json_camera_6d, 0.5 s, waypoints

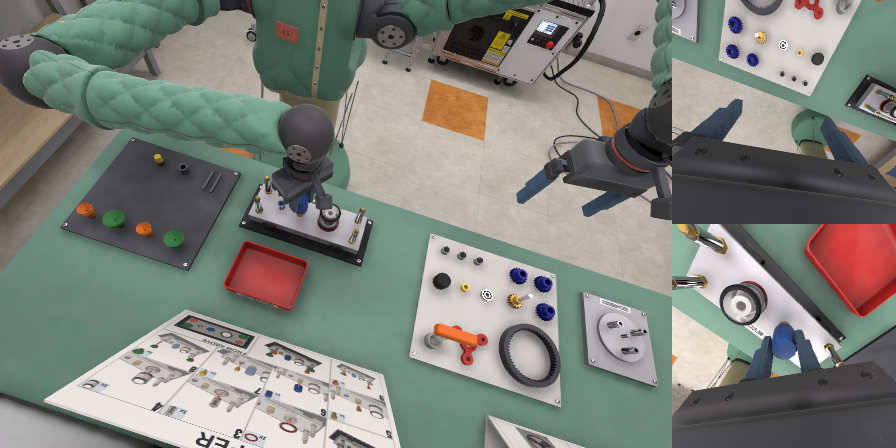R -74 -49 671, -14 43 89, -77 52 -37, 31. L 375 -37 530, -13 43 89, -98 -18 -6, 110. Base. Camera 678, 13 -43 -89
{"right": {"position": [-0.074, -0.049, 0.671], "rotation": [0.627, 0.734, -0.262, -0.767, 0.522, -0.372], "gripper": 0.031}, "left": {"position": [0.375, -0.037, 0.530], "rotation": [-0.137, 0.883, -0.449, -0.981, -0.182, -0.060], "gripper": 0.110}, "base": [0.000, 0.000, 0.000]}

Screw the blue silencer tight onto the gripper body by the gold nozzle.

{"right": {"position": [-0.075, -0.046, 0.678], "rotation": [0.627, 0.733, -0.262, -0.767, 0.523, -0.372], "gripper": 0.019}, "left": {"position": [0.375, -0.037, 0.530], "rotation": [-0.137, 0.883, -0.449, -0.982, -0.182, -0.059], "gripper": 0.110}, "base": [0.000, 0.000, 0.000]}
